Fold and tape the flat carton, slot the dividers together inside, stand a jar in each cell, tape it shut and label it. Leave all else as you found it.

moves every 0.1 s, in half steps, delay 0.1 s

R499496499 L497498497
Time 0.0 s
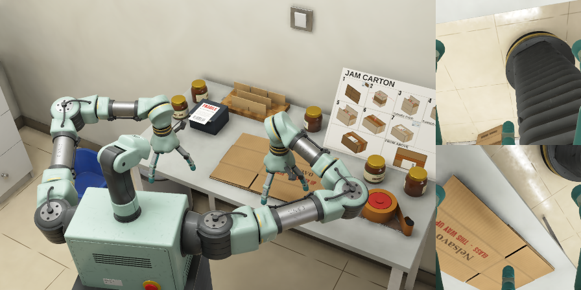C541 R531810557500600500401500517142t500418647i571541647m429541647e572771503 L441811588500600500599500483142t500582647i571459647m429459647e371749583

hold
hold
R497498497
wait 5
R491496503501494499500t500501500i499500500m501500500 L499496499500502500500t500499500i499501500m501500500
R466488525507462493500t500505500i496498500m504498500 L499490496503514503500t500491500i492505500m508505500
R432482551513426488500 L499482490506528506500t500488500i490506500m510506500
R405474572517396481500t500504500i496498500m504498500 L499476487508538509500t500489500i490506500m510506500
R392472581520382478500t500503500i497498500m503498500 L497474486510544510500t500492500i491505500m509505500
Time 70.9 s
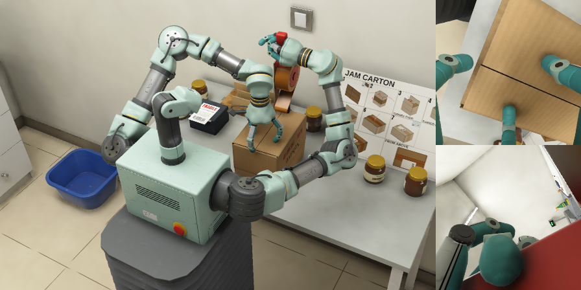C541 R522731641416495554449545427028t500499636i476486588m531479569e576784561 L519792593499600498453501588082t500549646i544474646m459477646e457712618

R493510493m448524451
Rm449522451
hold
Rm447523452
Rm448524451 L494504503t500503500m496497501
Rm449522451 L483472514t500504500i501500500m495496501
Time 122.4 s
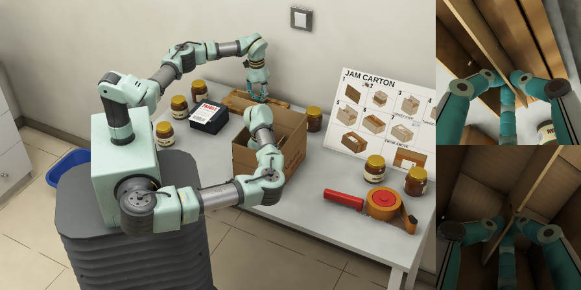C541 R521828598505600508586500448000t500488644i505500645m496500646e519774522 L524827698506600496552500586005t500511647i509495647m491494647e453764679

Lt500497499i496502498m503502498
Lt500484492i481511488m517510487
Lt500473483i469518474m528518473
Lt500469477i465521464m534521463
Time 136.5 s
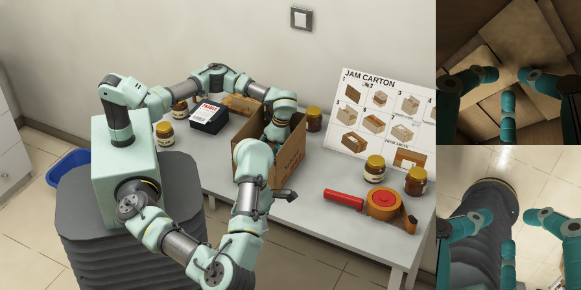C541 R510769482500600500436500423039t500472646i524514647m476514647e492739421 L530836622480598501560511579025t500521646i518490647m482489646e481773659

hold
hold
L492500489t500501501
L483500477497500503500
L477500467t500502501
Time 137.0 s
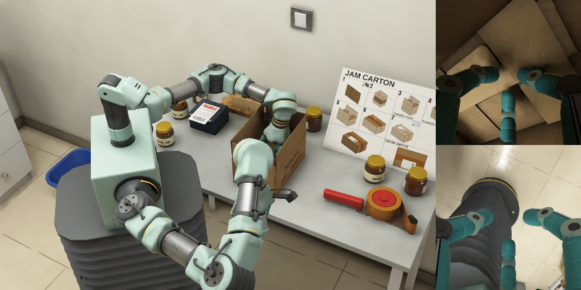C541 R510769482500600500436500423039t500472646i524514647m476514647e492739421 L530836622481598501560511579025t500520646i518490647m482489646e481773659

L475500463496500504500
L474500461
L475500463494502503500
L481498474t500499500
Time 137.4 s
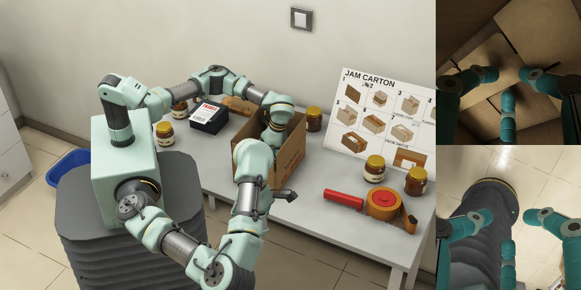C541 R510769482500600500436500423039t500472646i524514647m476514647e492739421 L526836616479598500560513579026t500522647i518490647m482489646e482774658

L488496484
hold
hold
hold
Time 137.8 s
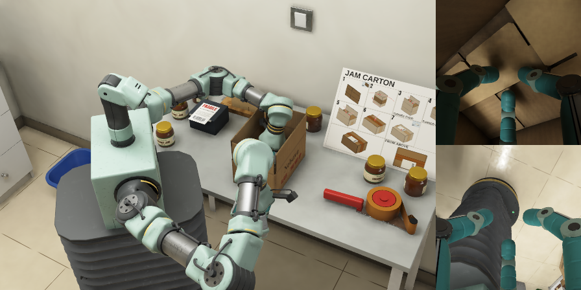C541 R510769482500600500436500423039t500472646i524514647m476514647e492739421 L525836613479598498561514578026t500521647i518490647m482489646e482775658

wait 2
L499498501
L498498504
L497498506
hold
L497498503
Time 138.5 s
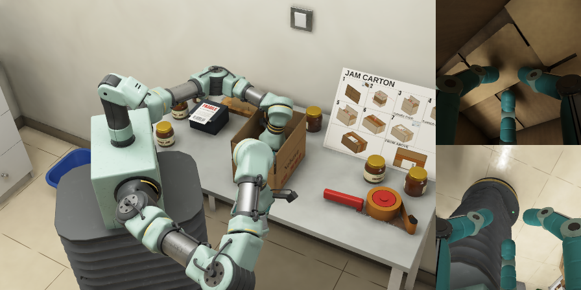C541 R510769482500600500436500423039t500472646i524514647m476514647e492739421 L525836614479598498561514578026t500521647i518490647m482489646e481775658

hold
hold
L501492499500508494500t500508500i507496500m493496501
L504486496502516490500t500517500i515491500m485492501
L507480493500522486500t500524500i521488500m479488500
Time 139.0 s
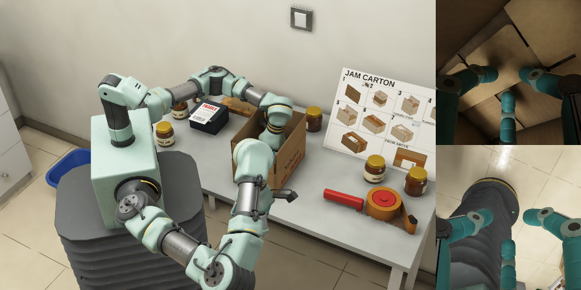C541 R510769482500600500436500423039t500472646i524514647m476514647e492739421 L525836614480598499562514577032t500525647i521488647m479488647e481775658

L507476493500524483500t500526500i524486500m476486500
L507476493500526483500t500527500i525486500m475486500
L507478493500528483500t500524500i522487500m478487500
L506482497499534487500
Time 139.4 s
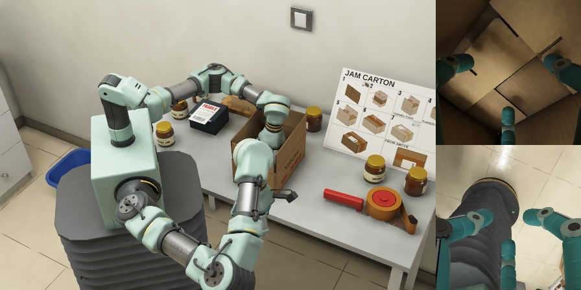C541 R510769482500600500436500423039t500472646i524514647m476514647e492739421 L527833613488599501573508568096t500557647i548472647m452472648e481773659

L503488500496542490500t500507499
L501492501496548493500
L499494501494550494500
L500494503496552496500
